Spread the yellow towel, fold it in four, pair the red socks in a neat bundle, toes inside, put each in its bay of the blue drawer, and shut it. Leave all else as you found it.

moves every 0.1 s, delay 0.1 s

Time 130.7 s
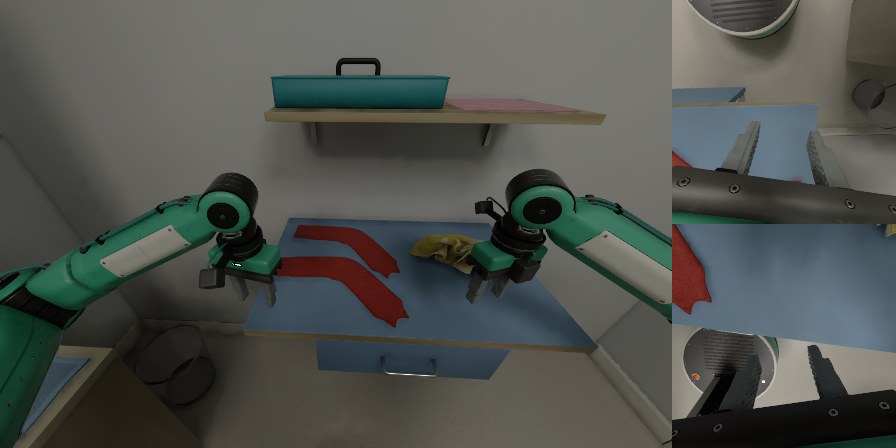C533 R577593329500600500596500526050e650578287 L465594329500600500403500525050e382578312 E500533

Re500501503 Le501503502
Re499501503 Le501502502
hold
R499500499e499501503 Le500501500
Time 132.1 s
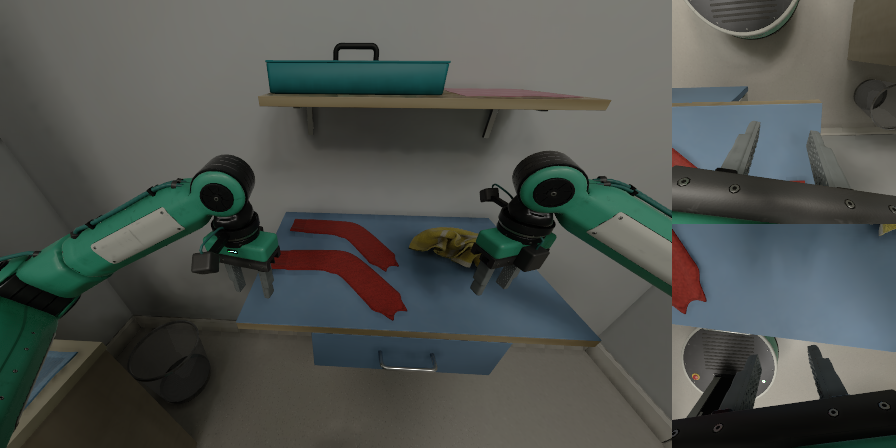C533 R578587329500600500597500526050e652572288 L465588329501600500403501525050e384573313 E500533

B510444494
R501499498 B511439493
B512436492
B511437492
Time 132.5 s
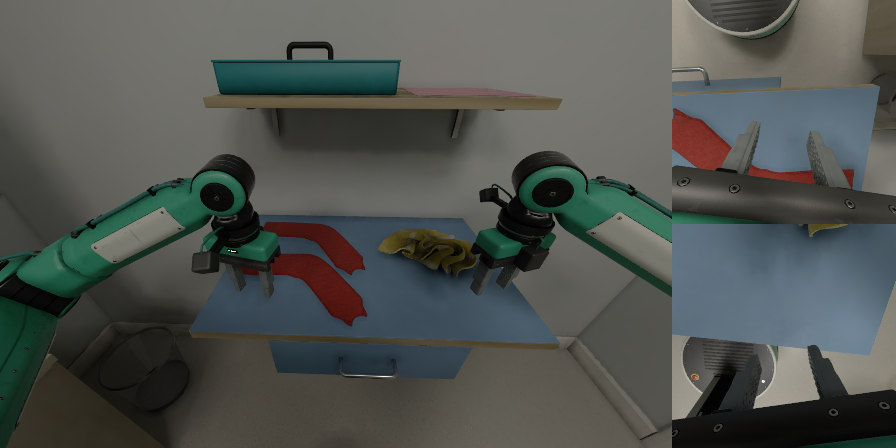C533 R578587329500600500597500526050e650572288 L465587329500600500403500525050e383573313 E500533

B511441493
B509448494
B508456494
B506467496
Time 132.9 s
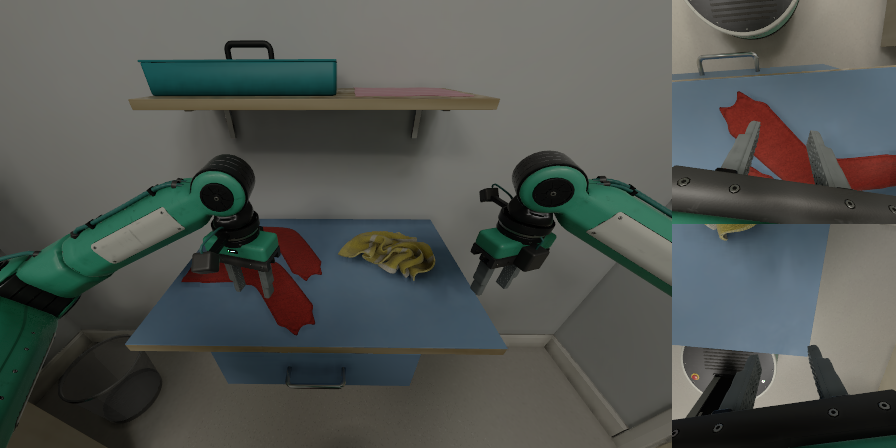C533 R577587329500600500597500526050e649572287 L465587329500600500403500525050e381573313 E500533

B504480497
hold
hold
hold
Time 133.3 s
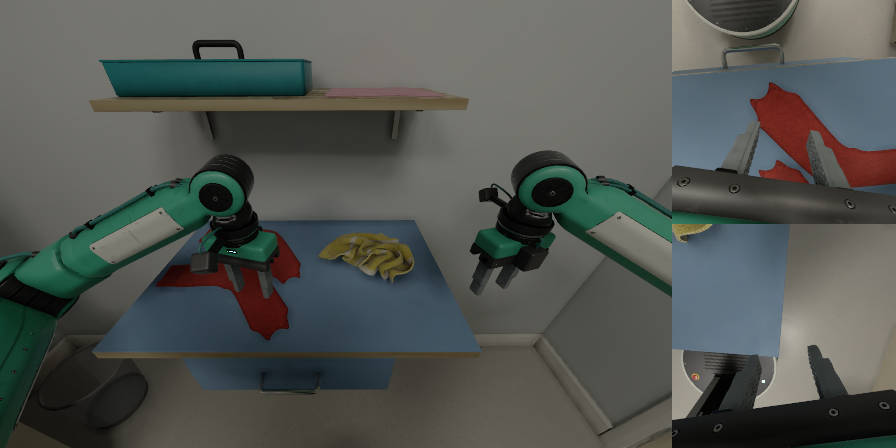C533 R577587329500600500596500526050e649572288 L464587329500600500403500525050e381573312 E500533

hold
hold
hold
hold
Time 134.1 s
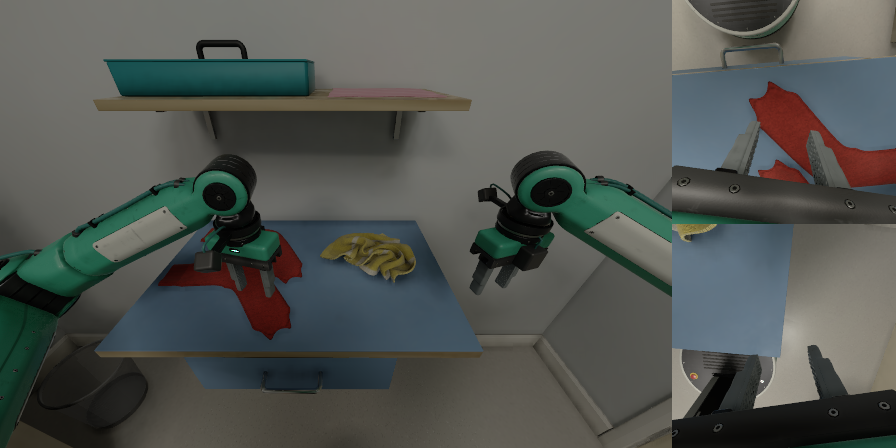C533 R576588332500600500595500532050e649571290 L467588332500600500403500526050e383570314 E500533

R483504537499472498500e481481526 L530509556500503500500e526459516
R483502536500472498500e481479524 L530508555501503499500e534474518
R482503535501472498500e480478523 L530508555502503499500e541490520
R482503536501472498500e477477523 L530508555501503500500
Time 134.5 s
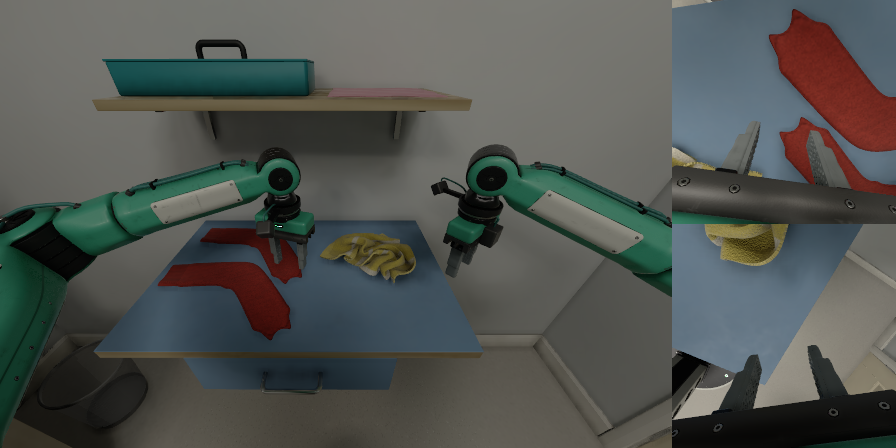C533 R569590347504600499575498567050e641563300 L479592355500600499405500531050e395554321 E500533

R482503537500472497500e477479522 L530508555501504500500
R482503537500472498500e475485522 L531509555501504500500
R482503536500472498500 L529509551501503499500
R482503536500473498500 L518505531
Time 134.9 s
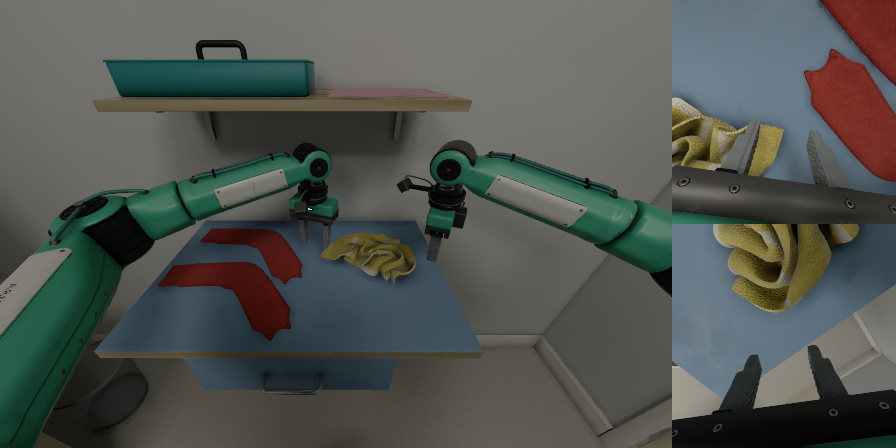C533 R562592363507600500542497591050e632554309 L492595378500600499407500536050e414554329 E500533

R481503536500473498500 L506501511502501500500
R480503536501472498500
R481503536501472497500
R482504536500472497500
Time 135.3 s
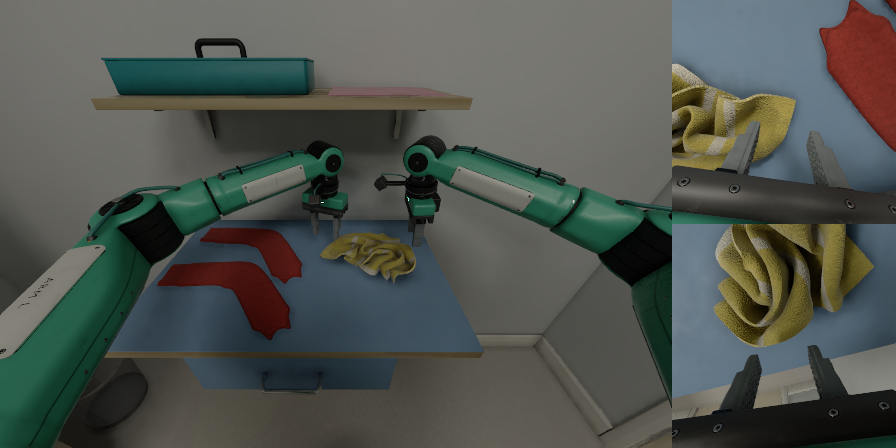C533 R554593378509600503503497600050e620554317 L497597386500600500407500537050e423554331 E500533

R482504537500472498500e467498517
R482503537500472498500e465496516
R482502536501472498500
R482503536500472498500
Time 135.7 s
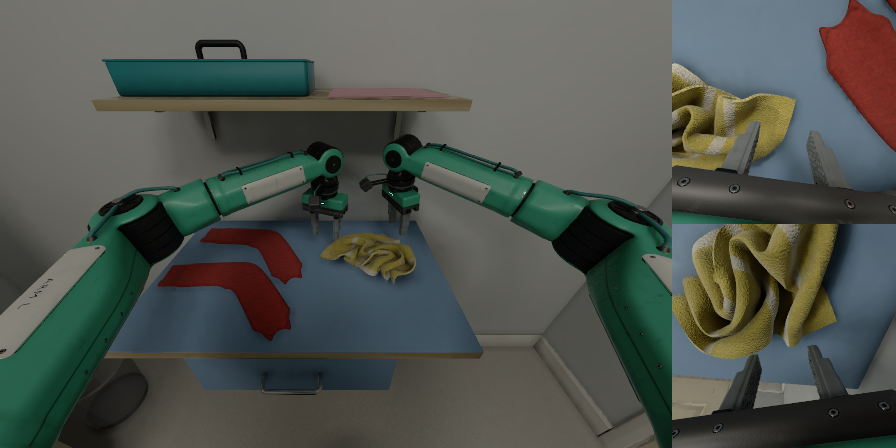C533 R547595394510599506463499593050e606553324 L497597386500600500407500537050e423554331 E500533

R483504534500474498500
R489503521501483499500
hold
hold
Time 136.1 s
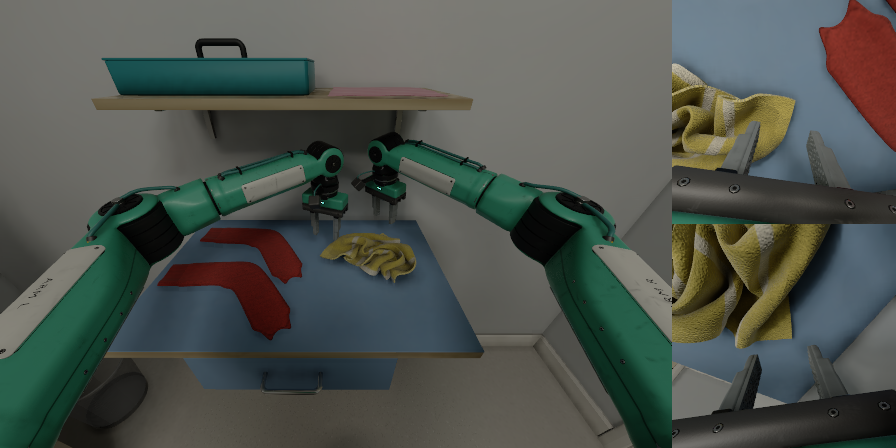C533 R541597407511599509434501575050e593553329 L497597386500600500407500537050e423554330 E500533

R500498498
hold
hold
L500499499
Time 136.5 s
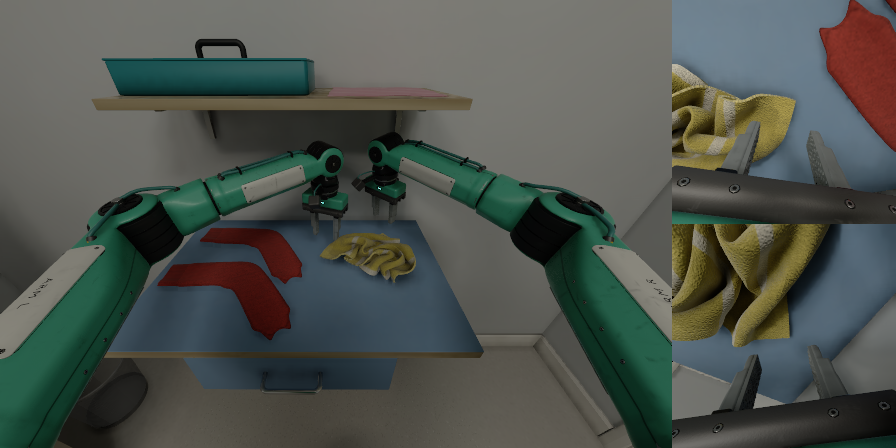C533 R541597407510599510433500574050e593553329 L497597386500600500407500537050e423554331 E500533

L501498498
hold
hold
hold
R500512497497505503500 L500512498500501500500
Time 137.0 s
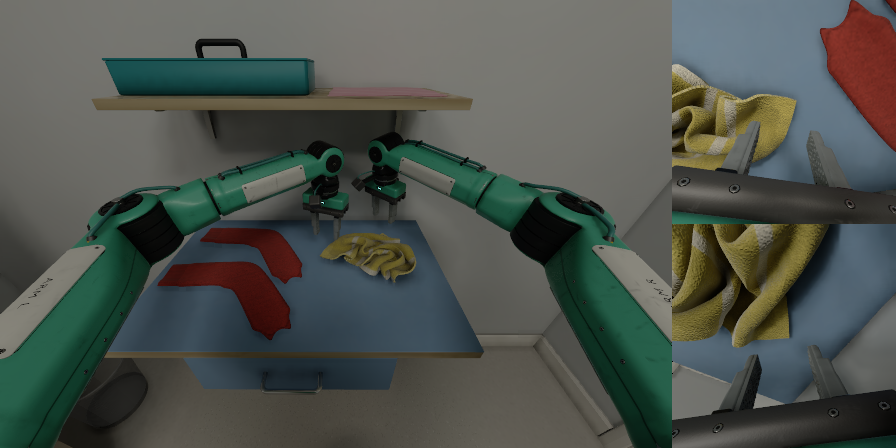C533 R541597407510599510433499575050e593553329 L497597386500600500407500537050e423554331 E500533

R501524496494510507500 L501524496500502500500
R502530496494511508500 L501530496500503500500
R502527496495509507500 L500528496
R501525496e501514500 L499526497500501500500
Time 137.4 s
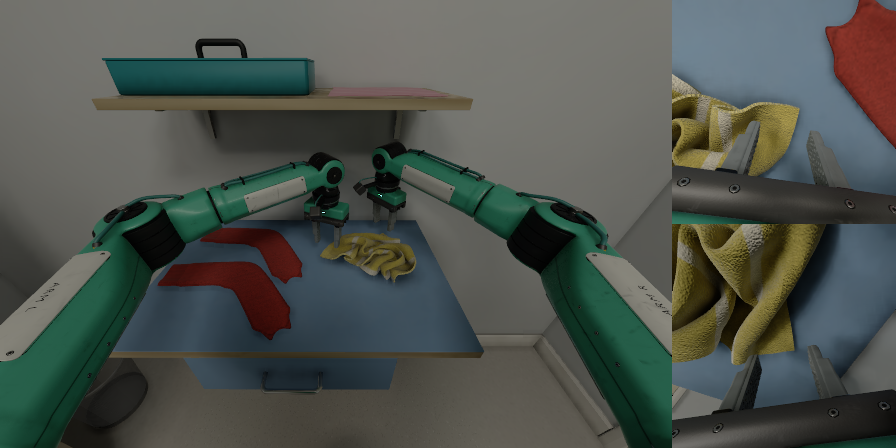C533 R541605406503600503442500581050e594558329 L497605385500600500408500540050e422559331 E500533

R500522498e498509501 L500523497
R499514499 L500513498e503506501
L500504499
hold
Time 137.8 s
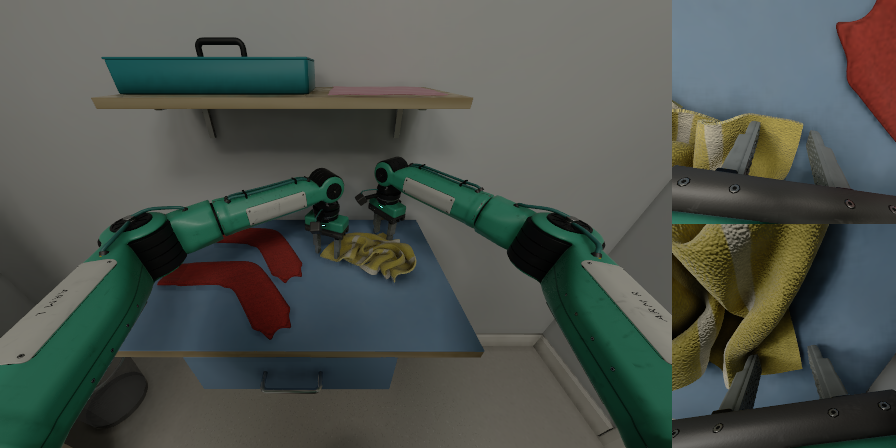C533 R542614406500600500445500584050e595562329 L497613385500600500408500540050e421563331 E500533

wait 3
R500499499
R501499499
hold
hold
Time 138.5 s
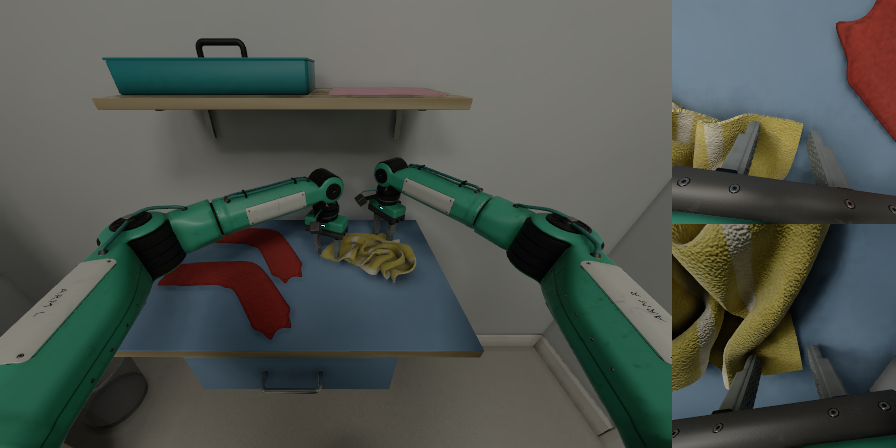C533 R542614406500600500445500584050e595562329 L497613385501600500409500540050e421563331 E500533

hold
R500503499
R500506499
R500506499
hold
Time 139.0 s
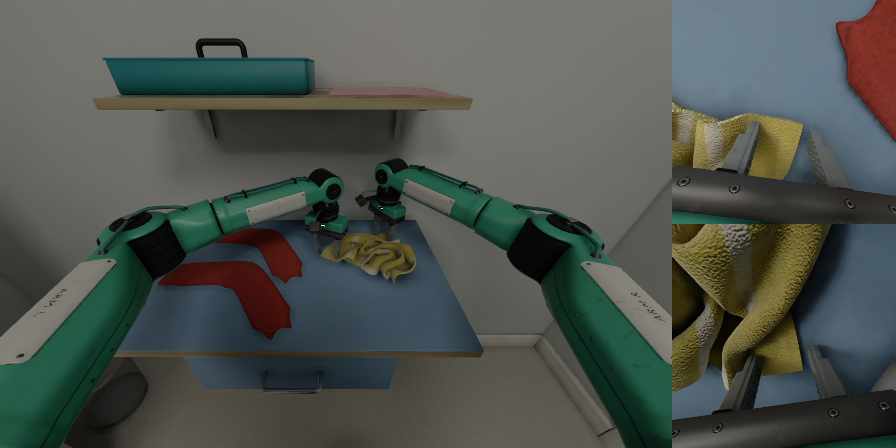C533 R542614406500600500445500584050e595563329 L497613385501600500409500540050e421563331 E500533

hold
hold
R500504499
R500503499500500500475 L500504499500500501475
hold
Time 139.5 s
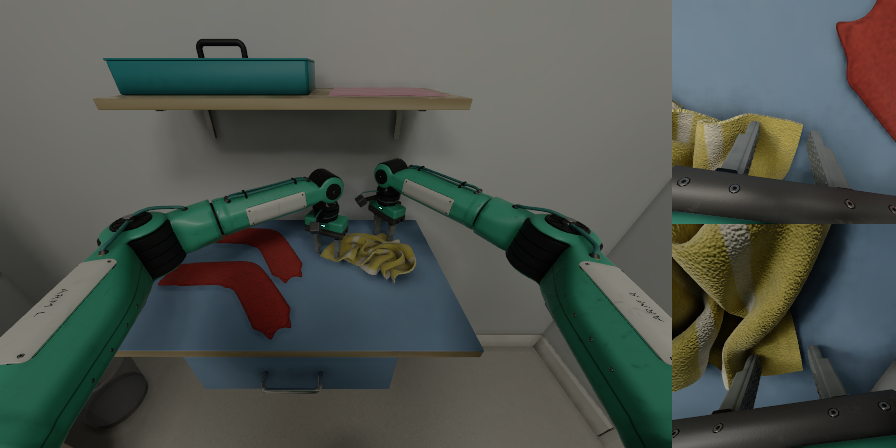C533 R542614406500600500445500584050e595563330 L497613385501600500409500540050e421563331 E500533

hold
hold
hold
hold
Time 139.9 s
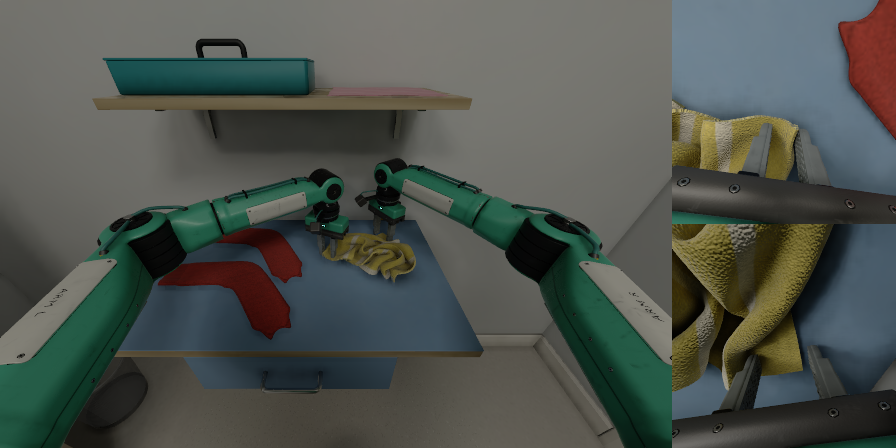C533 R542614406500600500445500584050e595563330 L498613385501600500409501540025e421563331 E500533

hold
hold
R500503500500500501490 L498504499500500501490
R500503500500500501490 L498504499500500501490
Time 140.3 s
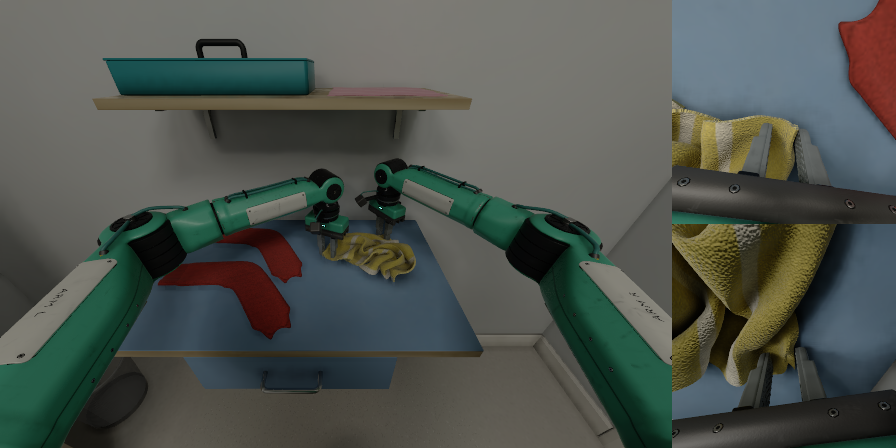C533 R542614406500600500445500584025e595563330 L498613385501600500409500540025e421563331 E500533

R500503500501500500492 L498504500500500501490
R499503500501500500492 L498504500500500501492
R499503500500500500494 L498504500500500501492
L499504499499500501495
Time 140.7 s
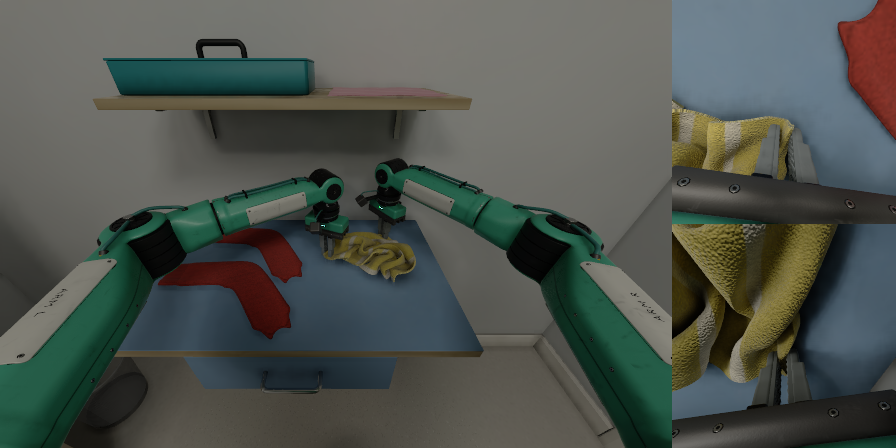C533 R542614406500600500445500584008e595563330 L498613385501600501409500541010e421563331 E500533

L499504499499500501495
hold
L499505499500500500500
hold
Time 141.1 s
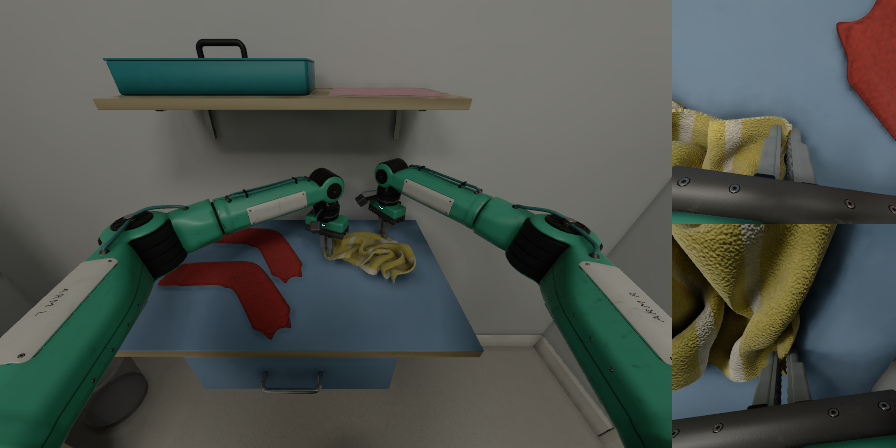C533 R542614406500600500445500584007e595563330 L498612385500600500409500541007e422563331 E500533

hold
hold
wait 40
R502488486500502502500 L499491490501504499500
R504473472499504503500 L500477481502508498500
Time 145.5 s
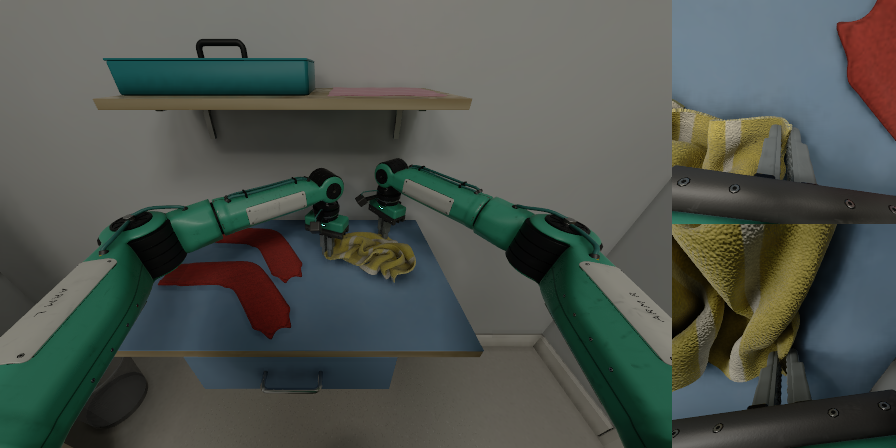C533 R542614406500600500445500584007e595563329 L498612385501600500409501541007e421563331 E500533

R506462464499505504500 L500468475502510497500
R505460462499505504500 L501464473502510496500
R506467460498506505500 L501470471503511495500e483488495
R507474456498507506500e532495484 L501476470503513495490
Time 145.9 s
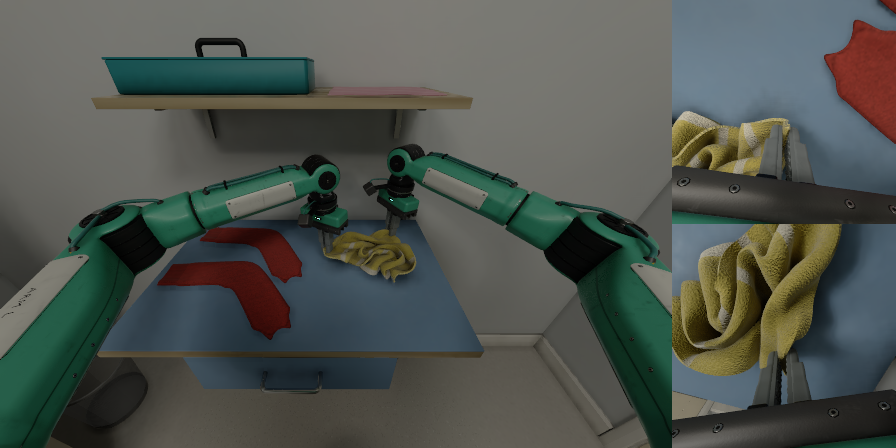C533 R544600391494600499451498587007e608559324 L498600375506600504416503554005e414559329 E500533

R508481451498507506500e538498478 L501481467503514495500
R508485447497507507500 L502484464503515494500
R508488445497508507500 L502487463503516494500
R509489445497508507500 L501490463503516494500
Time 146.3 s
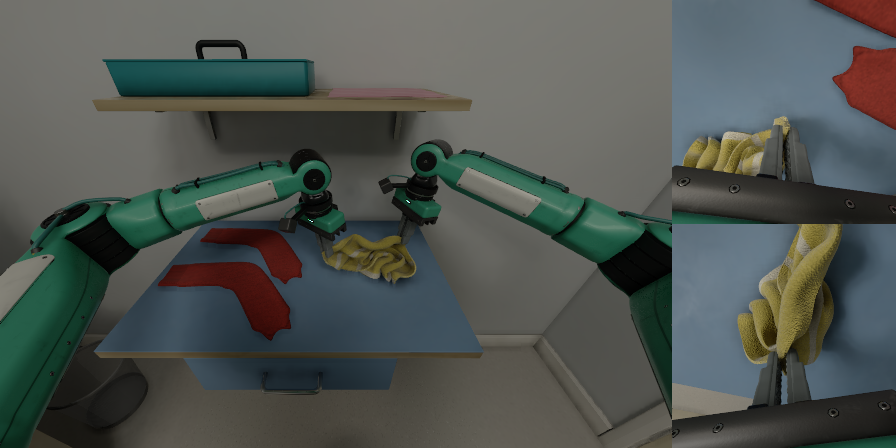C533 R547593371485599498461496592007e623559316 L499593361515599507429506570004e406556326 E500533

R509489444497508507500 L501489463503516494500
R508488445497508507500e533501469 L501488462503516493500
R507483448497508507500e529497470 L501483464503515493500
R507475452497508506500e525494472 L501476466503515494500
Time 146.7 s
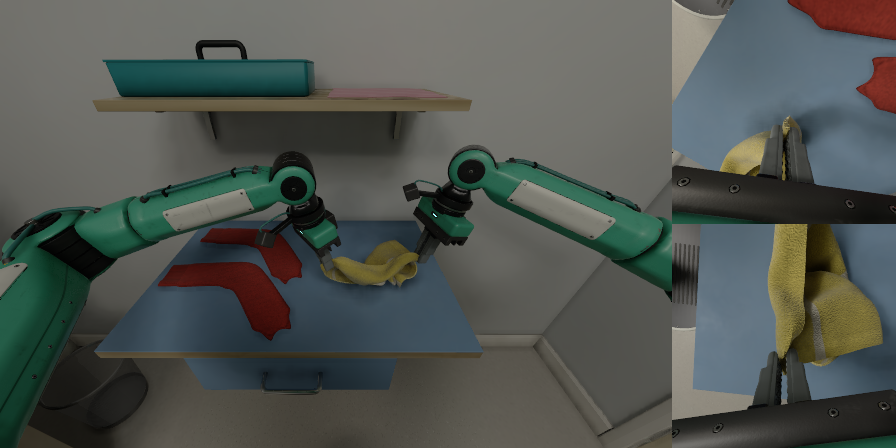C533 R551589349475597497472495596007e638561303 L499588346525596507447507585004e398558323 E500533

R506463460497507505500e516490480 L501463469503513495500
R505451467498505505500e510485486 L501451473503511496500
R503443472498505505500e505480491 L501443475502510496500
R503440474498505504500e503477493 L501441476502511496500
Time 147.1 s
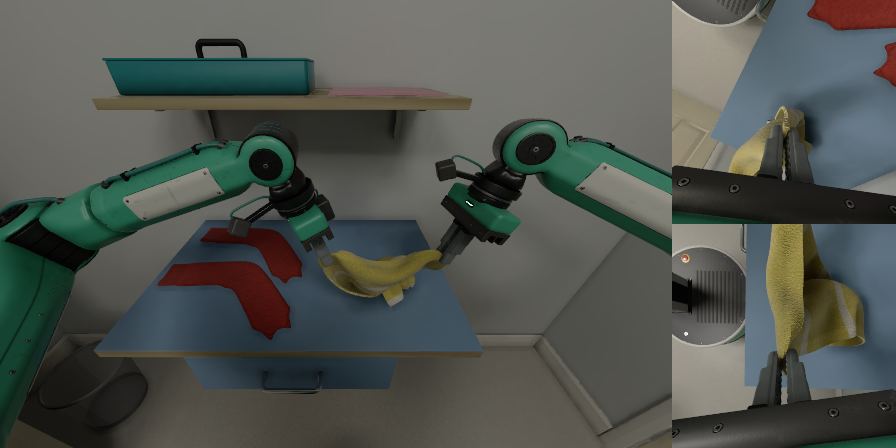C533 R554572334467594498481496598007e646556294 L500571333533594507463506593004e395553321 E500533

R503440475498505504500e500476495 L501441476502511496500
R503439475498505504500 L500440476502510496500
R503439475498505504500 L501440476502510496500
R503440474499505504500 L501440476503510496500
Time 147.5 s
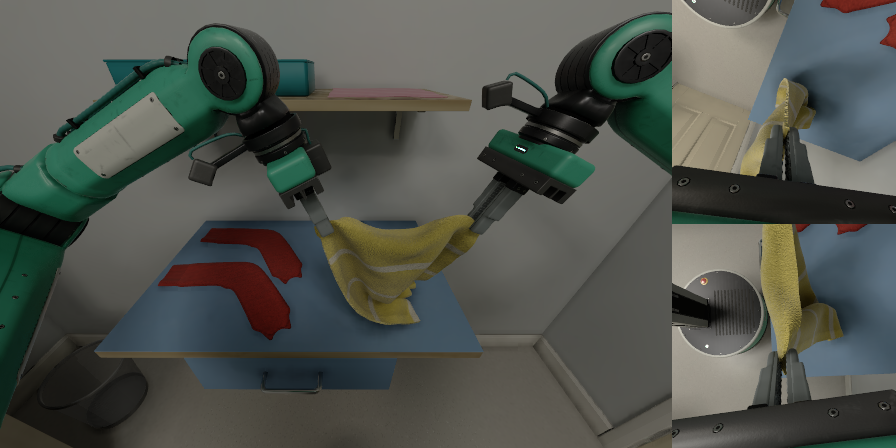C533 R555546324462592498489498599007e647546291 L500546323539592505478505597004e397541320 E500533

R503441475499505505500e496475496 L501440476503510496500
R502441475498505505500e495474496 L501440475502510496500
R502440475498505504500e492471497 L501440475502510496500
R502444477499504503500 L500444477502510496500
